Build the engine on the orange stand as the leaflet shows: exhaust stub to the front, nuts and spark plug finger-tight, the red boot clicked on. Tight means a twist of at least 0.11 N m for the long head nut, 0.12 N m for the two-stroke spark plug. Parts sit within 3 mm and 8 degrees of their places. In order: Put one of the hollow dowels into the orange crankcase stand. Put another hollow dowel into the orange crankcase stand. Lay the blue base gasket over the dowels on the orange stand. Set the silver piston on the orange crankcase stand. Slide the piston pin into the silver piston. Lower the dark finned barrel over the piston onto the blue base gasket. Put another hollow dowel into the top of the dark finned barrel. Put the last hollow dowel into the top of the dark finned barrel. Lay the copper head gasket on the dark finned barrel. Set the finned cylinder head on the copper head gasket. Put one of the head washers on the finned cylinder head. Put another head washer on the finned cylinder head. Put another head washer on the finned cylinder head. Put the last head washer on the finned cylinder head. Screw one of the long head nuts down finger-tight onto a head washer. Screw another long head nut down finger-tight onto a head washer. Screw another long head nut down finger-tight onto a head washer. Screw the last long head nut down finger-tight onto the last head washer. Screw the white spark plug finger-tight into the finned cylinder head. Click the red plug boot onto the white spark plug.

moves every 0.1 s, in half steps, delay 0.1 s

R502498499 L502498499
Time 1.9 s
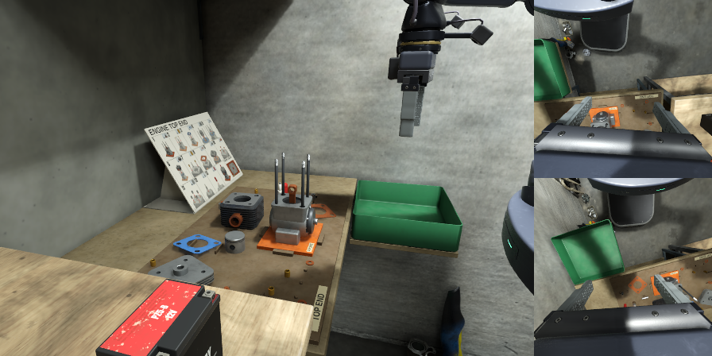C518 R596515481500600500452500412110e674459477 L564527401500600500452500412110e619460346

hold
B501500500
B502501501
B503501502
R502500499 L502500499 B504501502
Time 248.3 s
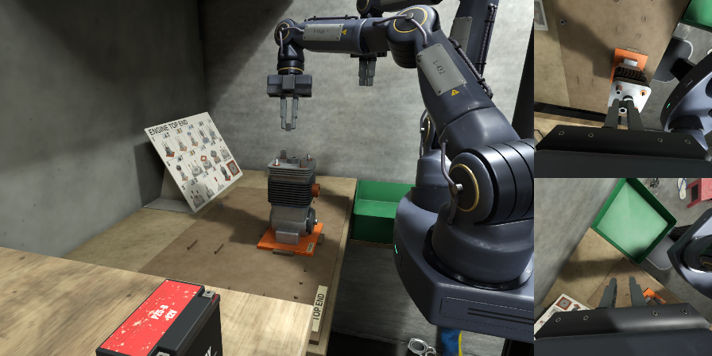C518 R578515527500600500544500410022e617455458 L513537464498596471600500492013e573487429

L469502424500426500500
L470522432500442500500
L478540451500462500500e490506502
L489552472500482500500
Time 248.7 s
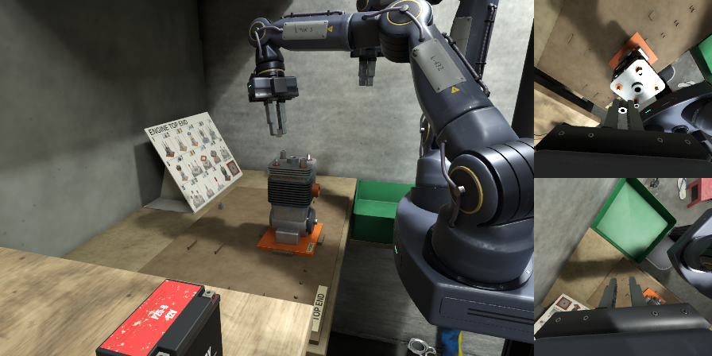C518 R578515527500600501544500410022e617455458 L506541448513596474590499543013e566484426

L497544488498494501500
L500528496
L501514497
hold
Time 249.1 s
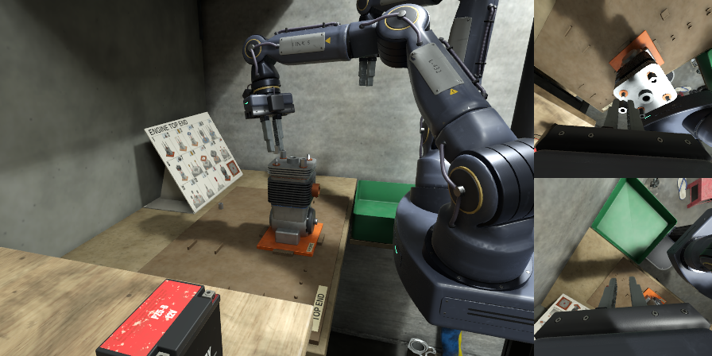C518 R578515527500600500544500410022e617455458 L505548447514595473589500546013e567486427

hold
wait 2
L499504498503500501500
L500510500
L502512499
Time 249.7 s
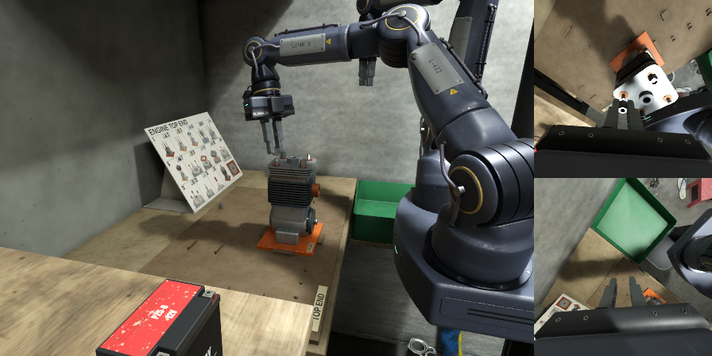C518 R578515527500600500544500410022e617455458 L505549447513596474589500546013e567486427

L502512499
L501510497
L500506496
L501502497
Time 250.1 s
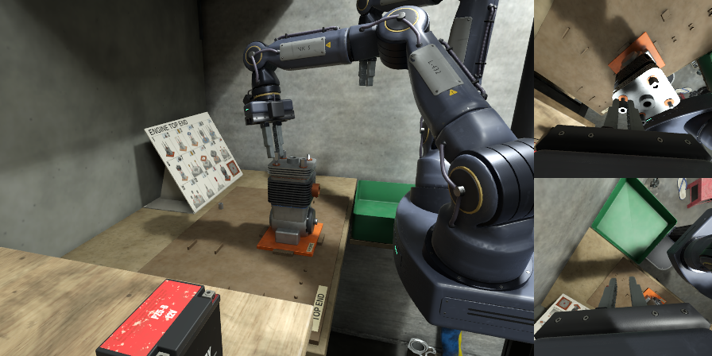C518 R578515527500600500544500410022e617455458 L505551447513596474589500546013e567487428

hold
hold
L501502497
L501504497
L501506497
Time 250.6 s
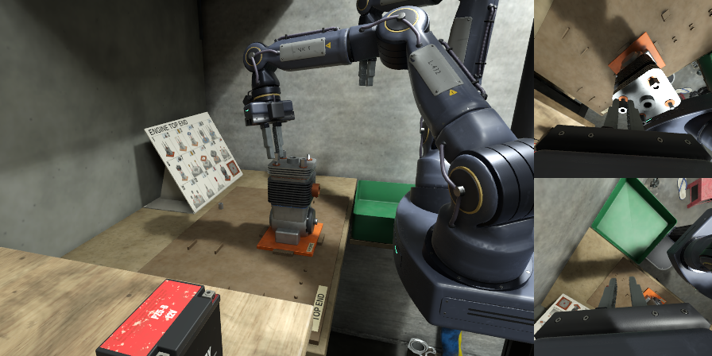C518 R578515527500600500544500410022e617455458 L505552448513596474589500546013e567487428

L501504497500508500500
L502502499500546500500
L502500499501588502500
L504500499501608502500
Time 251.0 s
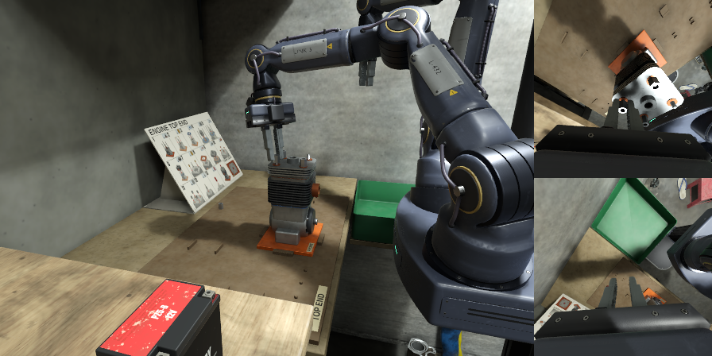C518 R578515527500600500544500410022e617455458 L505553447510596472595500532013e569486428

L504500499500610500500e547464472
L504500499502610499500
L503500497502614499500
L503500497500614500500
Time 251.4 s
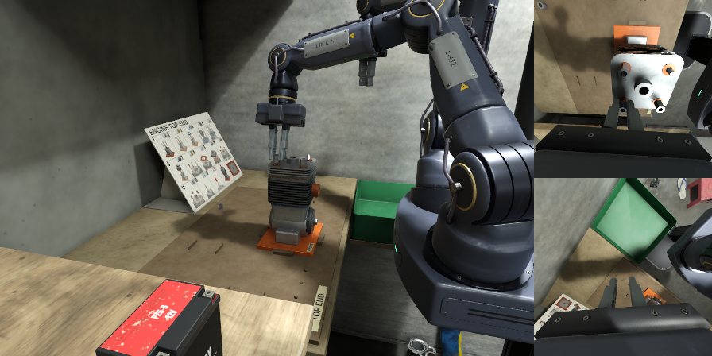C518 R579515527500600500544500410022e617455458 L505553447483596476583501445013e580475419

L503500497500614500500
L503500497499614498500
L502500495499610498500
L502500495500612500500e459460415
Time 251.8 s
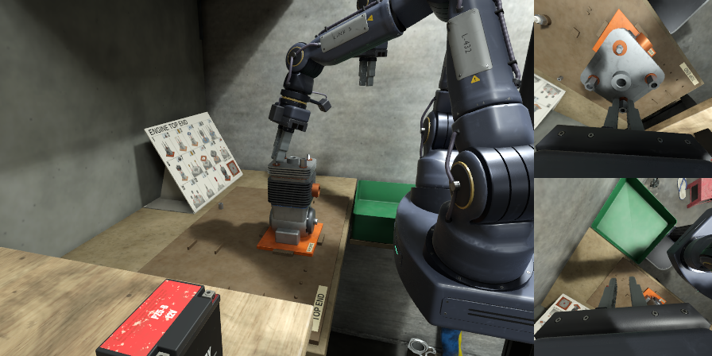C518 R579515527500600500544500410022e617455458 L506553447471596493524500403013e579467406

L502500495499608498500
L502500495499612498500
L500500496500612500500
L500500496498612501500
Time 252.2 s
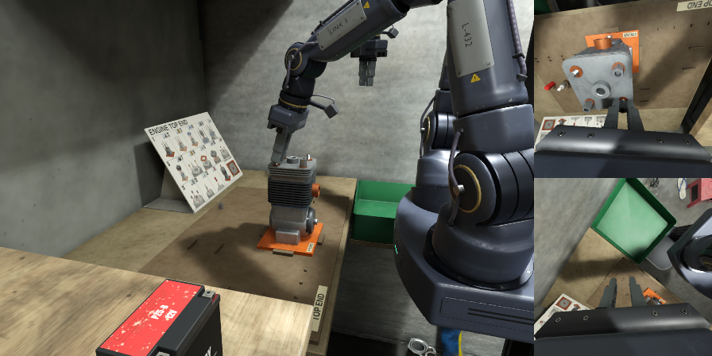C518 R578515527500600500544500410022e617455458 L506553447478596519436501423013e564459384

L500500496498612501500
L500500496500612500500
L500500496498610501500e440522485
L499500498498612501500
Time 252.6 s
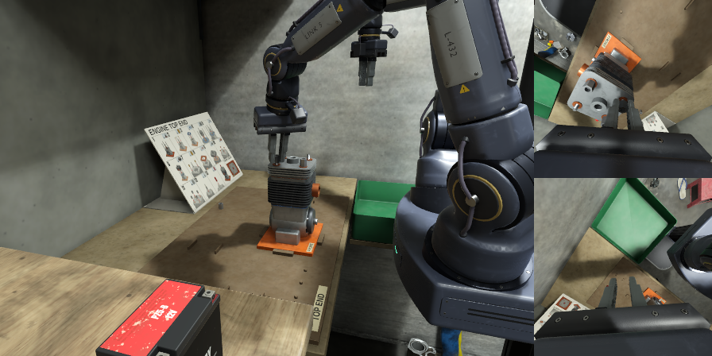C518 R578515527500600500544500410022e617455458 L505553447496596529401500486013e553462376

L499500498500614500500
L499500498501612502500
L499500498501610502500
L499500498501610502500e459538536
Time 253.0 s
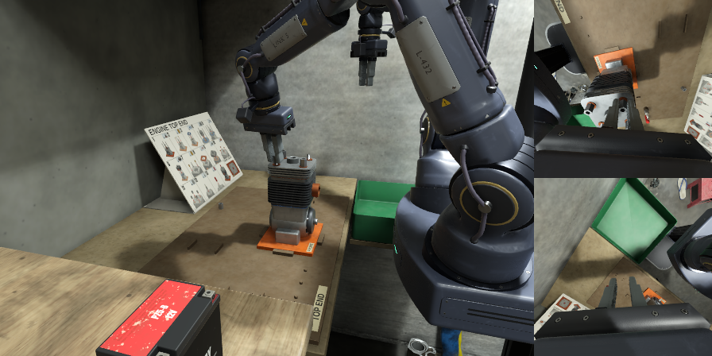C518 R578515527500600501544501410022e617455458 L505553447519596522424500565013e540468377

L500500500501612502500
L500500500501610502500
L500500500501602502510
L500500500500562500508
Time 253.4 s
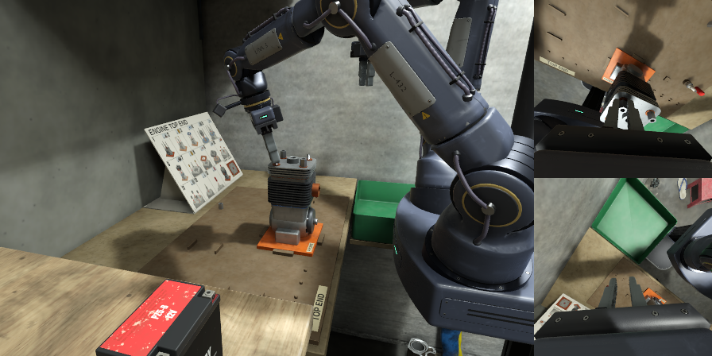C518 R578515527500600501544501410022e617455458 L505553447529596500498500600013e532477385

L499500498500522500500
hold
hold
hold
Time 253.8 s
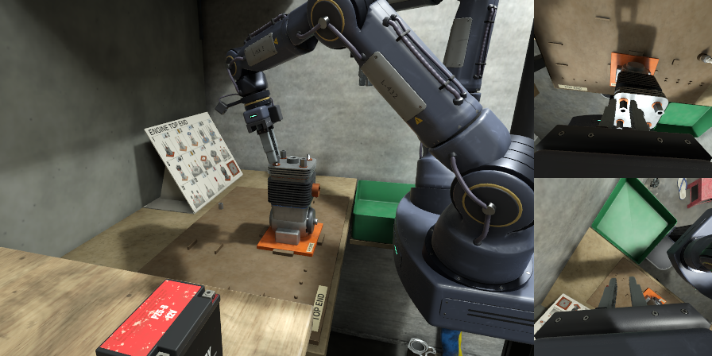C518 R578515527500600501544501410022e617455458 L504553447528596492526500596021e530479388

hold
hold
L503498497501454504500
L503498497502410506500
L502498495500396506500
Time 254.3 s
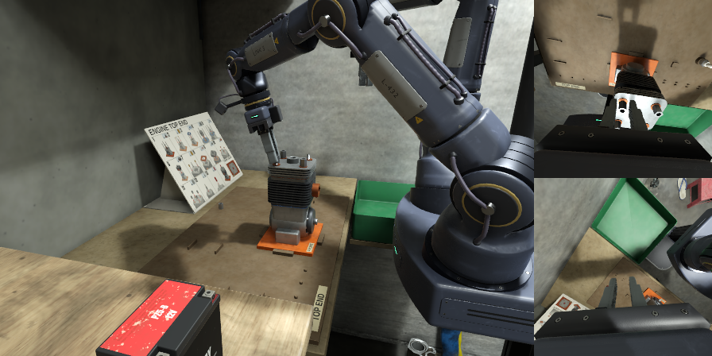C518 R578515527500600500544500410022e617455458 L505553447528596496513500599021e531478386

L501500497498392505500e542460475
L504498499498394505500
L503498497498394505500
L503498497495394504500
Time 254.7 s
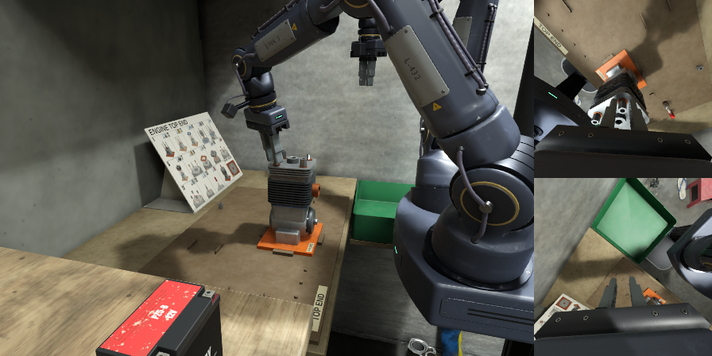C518 R578515527500600500544500410022e617455458 L505553447519597515438500578021e539469380

L501498497494394502500
L502498499494394500500
L504498499494392500500
L504498499494394500500e553488535
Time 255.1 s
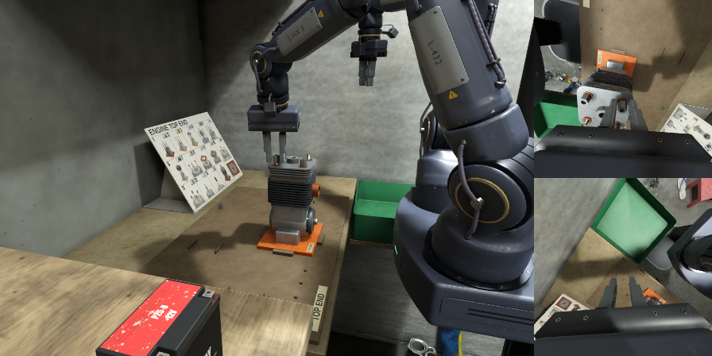C518 R578515527500600500544500410022e617455458 L505553447502598519400500509021e549464380

L504498499495394498500
L503498501494392496500
R501498497 L502500499496394495500
L502500499497394497500
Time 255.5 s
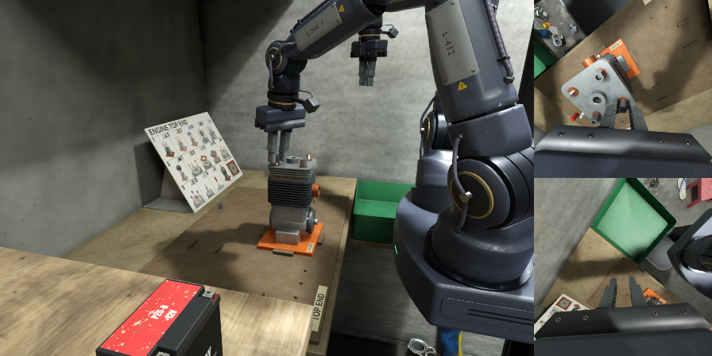C518 R578515527500600501544501410022e617455458 L505553447491599511424500435021e560462388

L501498497498394494500
L502498499500394494500e529516555
L501500497500392494500
L502498499500392496500
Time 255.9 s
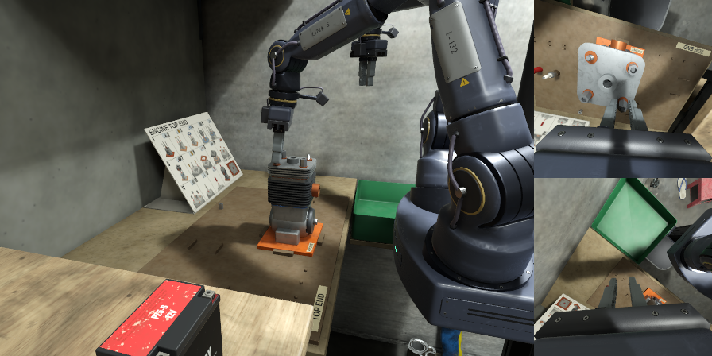C518 R578515527500600501544501410022e617455458 L505553447490599501494500400021e566465399

L499498498502392495500
L501498497504392494500
L501500497505394496500
L501500497506396498500
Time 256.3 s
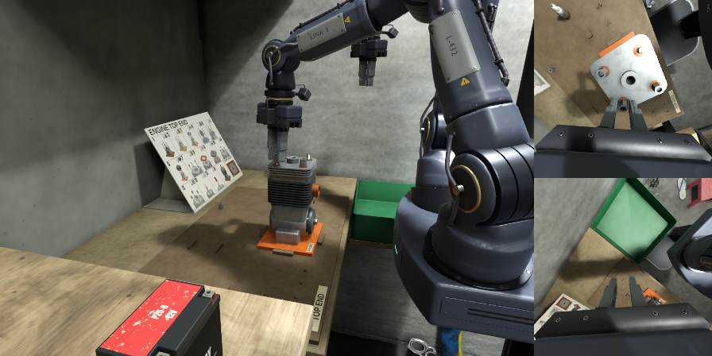C518 R578515527500600500544500410022e617455458 L505553447496600496569500428021e570469408

L501498497506394498500e516520530
L501498497506394500500
L501498497506400500479
L501498497504438500500
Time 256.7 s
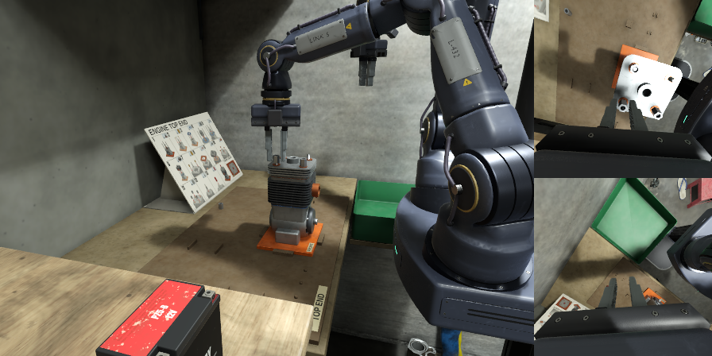C518 R578515527500600501544501410022e617455458 L505553447500600499600500508021e574473415

hold
L501500497500496500500
hold
hold
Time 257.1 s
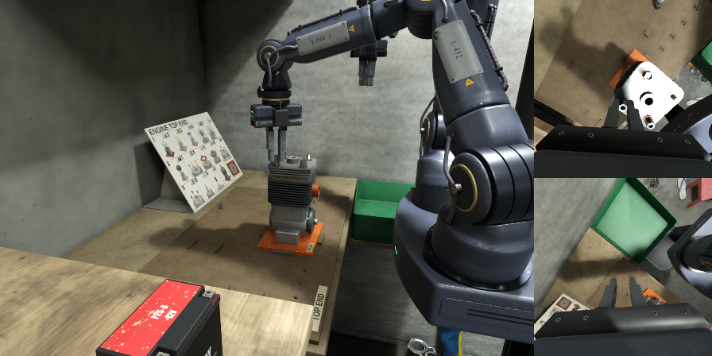C518 R578515527500600501544500410022e617455458 L505553447500600500596500526013e574474416

L501500497500510500500
L501500497500550500500
L501500497500594500500
L501500497500614500500e477480468
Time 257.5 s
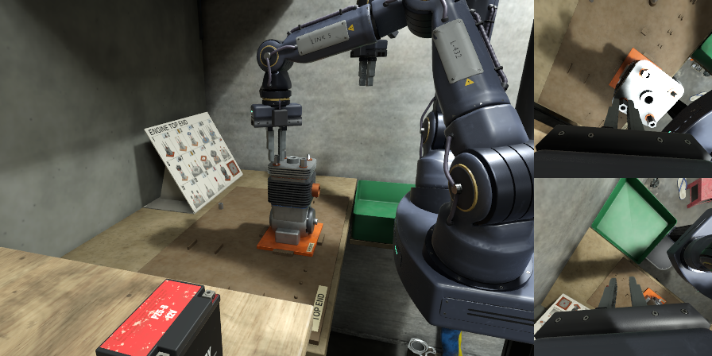C518 R578515527500600500544500410022e617455458 L505553447500600500599500511013e573473415

L501500497500618500500
L501500497500618500500
L501500497500618500500
L501500497500620500500
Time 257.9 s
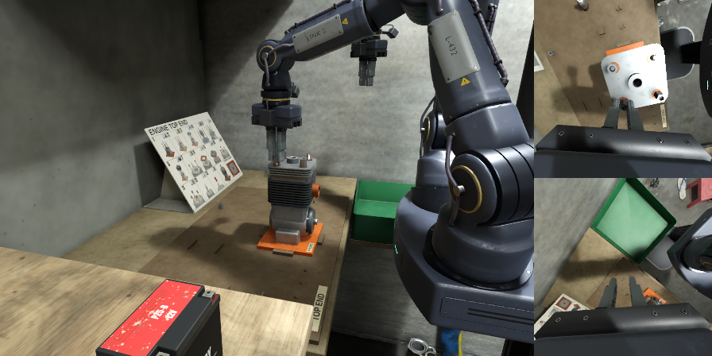C518 R578515527500600500544500410022e617455458 L505553447500600500573500432013e568469407

L501500497500618500500e474492472
L501500497500616500500
L501500497500616500500
L501500497500618500500
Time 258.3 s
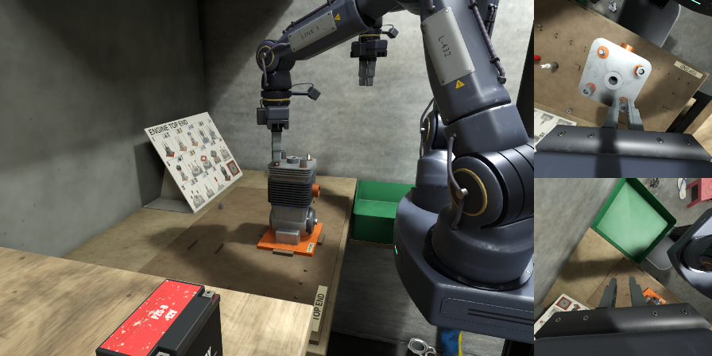C518 R578515527500600500544500410022e617455458 L505553447500600500493500400013e562466400

L501500497500618500500
L501500497500616500500
L501500497500618500500e477502479
L502500499500616500500
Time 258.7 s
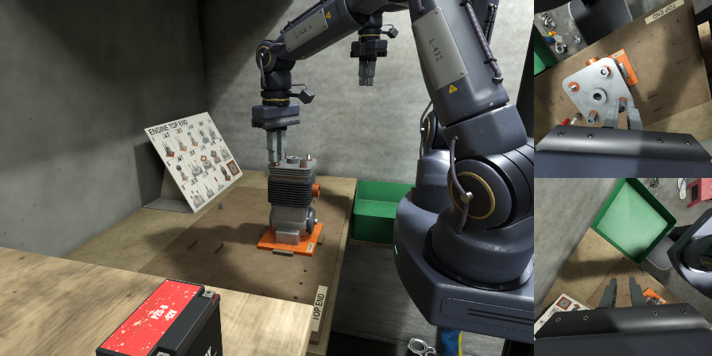C518 R578515527500600500544500410022e617455458 L505553447500600500418500443013e555466393

L502500499500618500500
L502500499500616500500
L502500499500618500500
L502500499500618500500
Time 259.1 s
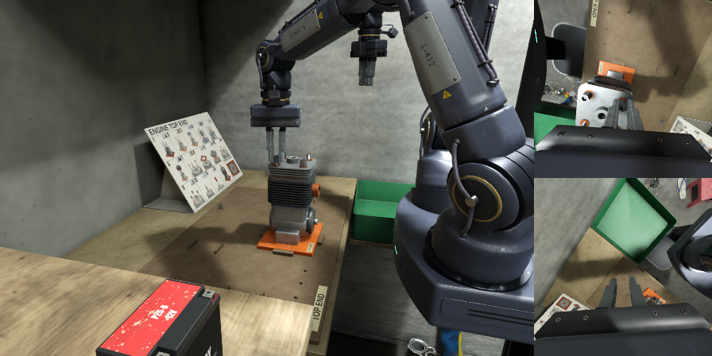C518 R578515527500600501544500410022e617455458 L505553447500600500404500527013e549466389

L502500499500618500500e478504483
L502500499500616500500
L502500499500618500500
L502500499502618499500
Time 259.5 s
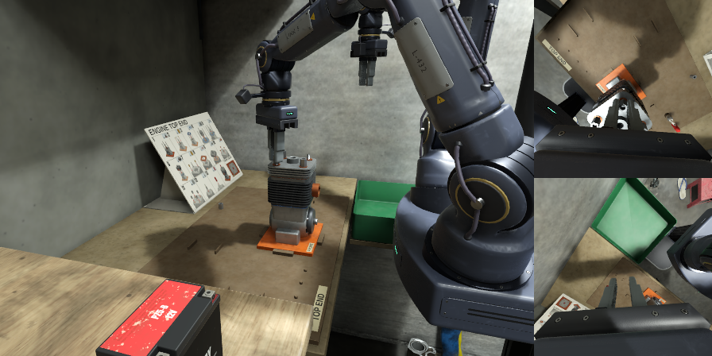C518 R578515527500600500544500410022e617455458 L505553447500600500460500591013e544468385

L504500499502616499500
L503500497500618500500
L503500497500610500510e482510488
L503500497500568500508
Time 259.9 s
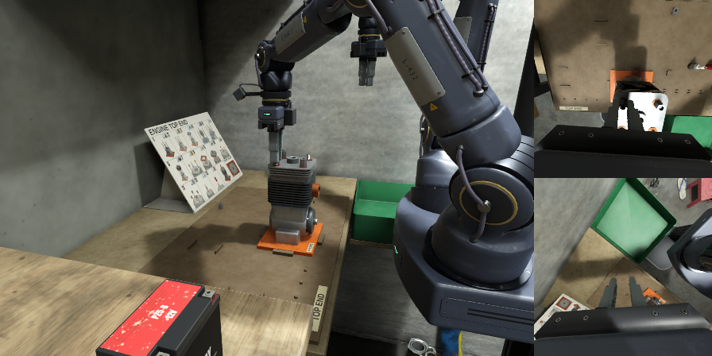C518 R578515527500600500544500410022e617455458 L505553447500600500545500589013e538470380

L503500497500526500500
hold
hold
hold
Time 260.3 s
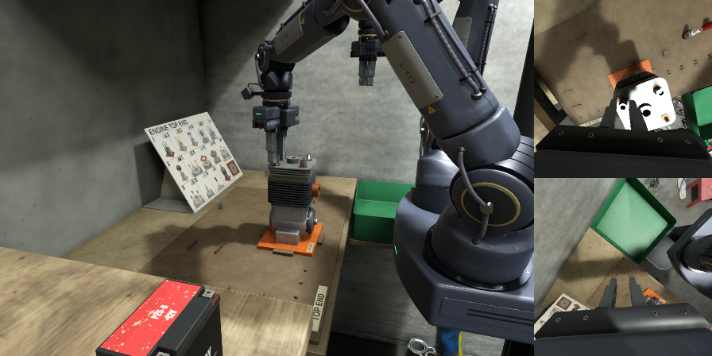C518 R578515527500600501544501410022e617455458 L505553447500600500570500571021e537471379

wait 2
L502498499500452500500
L502498499500404500500
L501498497500384500500
L501498497500382500500
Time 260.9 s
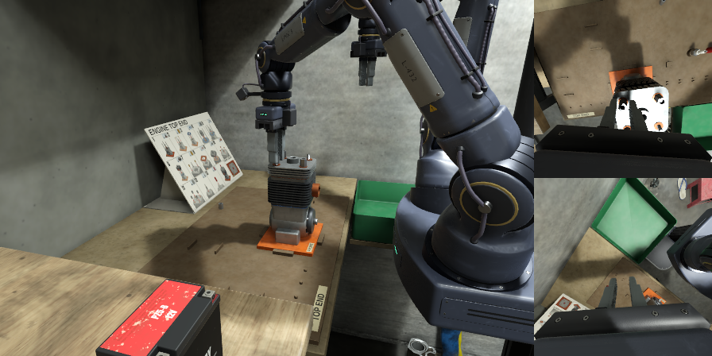C518 R578515527500600501544500410022e617455458 L505553447500600500542500591021e539470381

L501498497500386500500
L500498500501384502500e528490521
L502500499501382502500
L503500497500384500500
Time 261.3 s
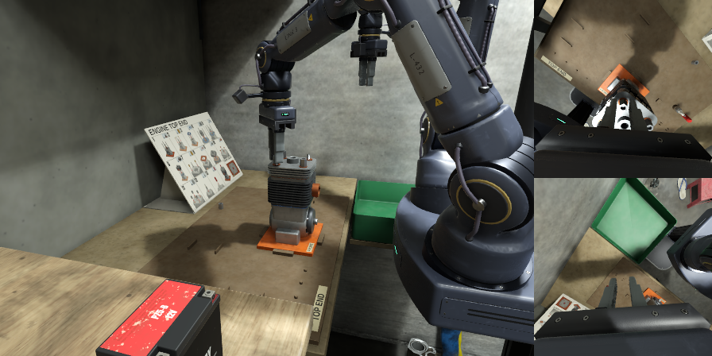C518 R578515527500600501544500410022e617455458 L505553447500600500457500590021e544468384

L501498497500386500500
L500498500500384500500
L502498499500386500500e528496526
L501500497500382500500
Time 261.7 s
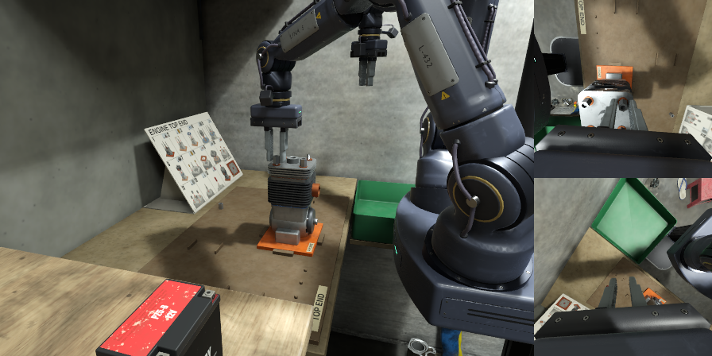C518 R578515527500600501544500410022e617455458 L505553447500600500403500525021e549466389

L503500497500382500500
L501500497500386500500
L501498497500384500500
L501498497500384500500e531502529
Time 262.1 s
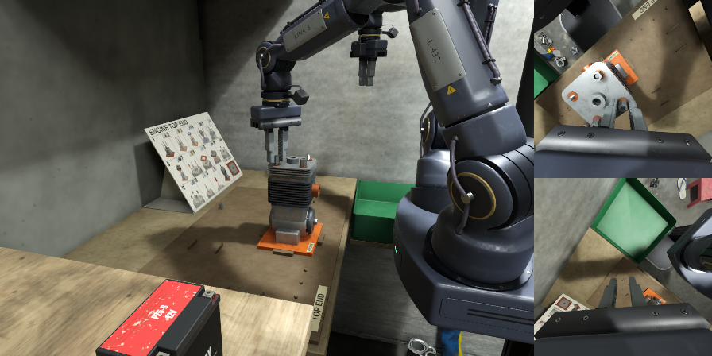C518 R578515527500600501544500410022e617455458 L505553447500600500419500442021e555466394

L501498497500384500500
L502498499500386500500
L501500497500386500500
L501500497501384502500
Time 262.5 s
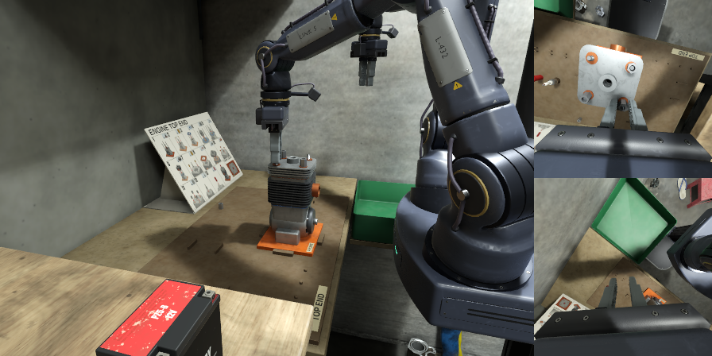C518 R578515527500600501544500410022e617455458 L505553447500600500503500400021e563467402

L503500497501384502500e533510534
L501498497500384500500
L501498497500384500500
L501498497500394500479
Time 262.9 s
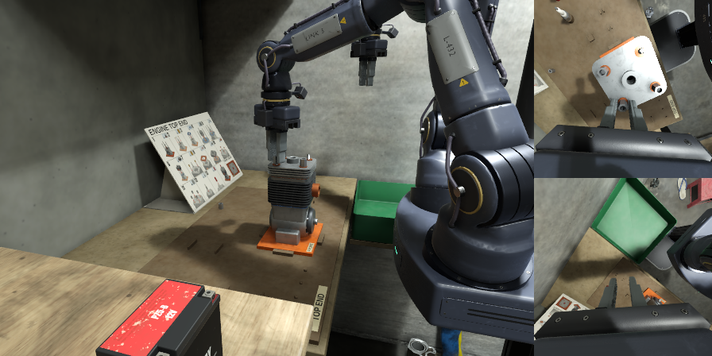C518 R578515527500600501544500410022e617455458 L505553447500600500572500431021e568469407

L501498497500432500500
hold
L501500497501496502500
hold
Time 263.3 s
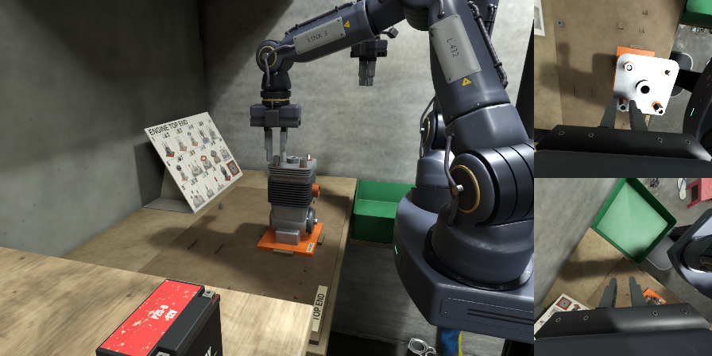C518 R578515527500600500544500410022e617455458 L505553447500600500597500475019e571471411

hold
L501500497500510500500
L501500497500548500500
L501500497500588500500e480488478
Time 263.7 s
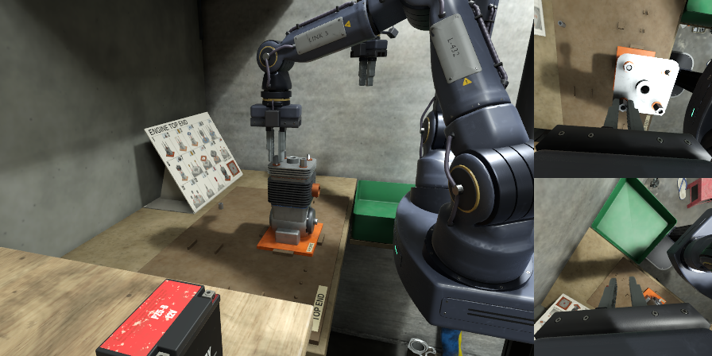C518 R578515527500600500544500410022e617455458 L505553447500600500596500473013e571471411

L501500497500606500500
L501500497500610500500
L501500497500608500500
L501500497500610500500e474494472
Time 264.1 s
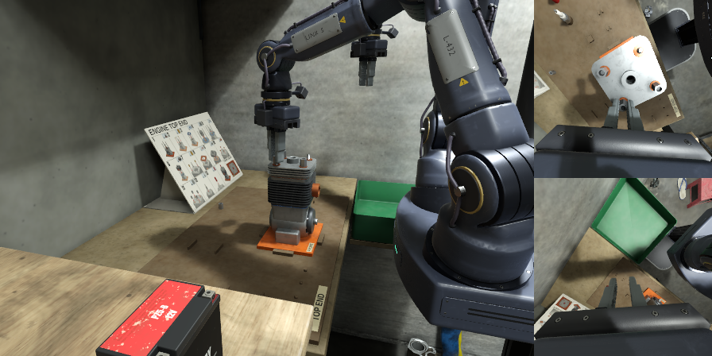C518 R578515527500600500544500410022e617455458 L505553447500600500554500416013e566468405

L501500497500610500500
L501500497500610500500
L501500497500610500500
L501500497500610500500
